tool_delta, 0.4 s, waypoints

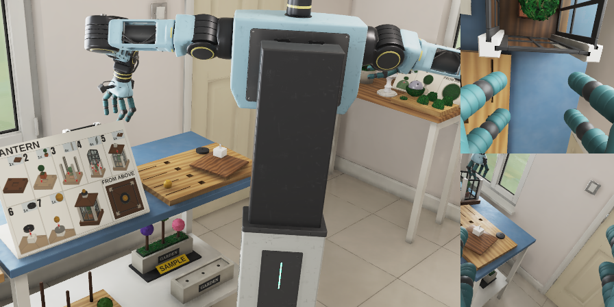R 510 432 1816, -94 12 33, 25 -43 87, 112, tips 19 -66 131, 19 66 131, -19 66 131, -19 -66 131. L -352 654 1756, -17 98 9, -73 -18 66, 50, tips 19 33 131, 19 -33 131, -19 -33 131, -19 33 131. Base. Camera 879, 2 41 91, 100 -5 0

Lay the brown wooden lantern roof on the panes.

R500500500500500500500 L370391492490475489500t500500500i500500500m500500500r500500500 B500500500
